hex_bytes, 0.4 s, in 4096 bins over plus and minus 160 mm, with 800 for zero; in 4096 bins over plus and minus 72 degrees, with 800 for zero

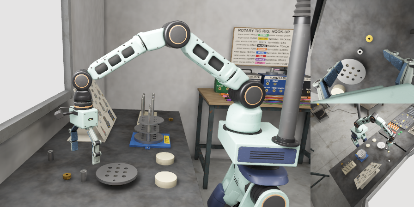R -239 420 903, 1 100 0, -69 1 72, 138. Base. Camera 1360, 1 23 97, 100 -4 0

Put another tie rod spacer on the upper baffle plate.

80B803821800800800000800800800
